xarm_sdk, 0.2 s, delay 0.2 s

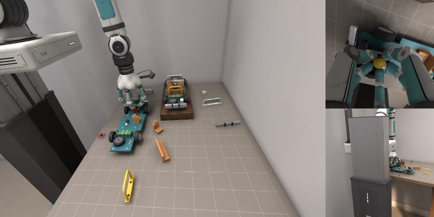R 404 22 64, 0 0 -100, -66 -75 0, 26, tips 0 -21 146, 20 -7 146, 12 17 146, -12 17 146, -20 -7 146. Base. Camera 571 -560 406, -6 84 -55, 99 0 -11
arm.set_servo_cartesian([404.4, 21.7, 64.0, -179.9, -0.2, -41.3])
arm.set_gripper_position(141)
arm.move_thumb(0.0, -21.5, 145.6)
arm.move_index(19.5, -6.6, 145.9)
arm.move_middle(12.3, 16.8, 145.7)
arm.move_ring(-12.5, 16.9, 145.7)
arm.move_little(-20.2, -7.2, 145.6)
base.move(0.0, 0.0, 0.0)

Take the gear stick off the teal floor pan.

arm.set_servo_cartesian([404.0, 19.8, 78.8, -180.4, 0.0, -40.8])
arm.set_gripper_position(157)
arm.move_thumb(0.0, -22.6, 146.6)
arm.move_index(21.7, -6.7, 146.0)
arm.move_middle(13.5, 18.8, 146.7)
arm.move_ring(-13.5, 18.0, 145.8)
arm.move_little(-21.6, -7.4, 146.7)
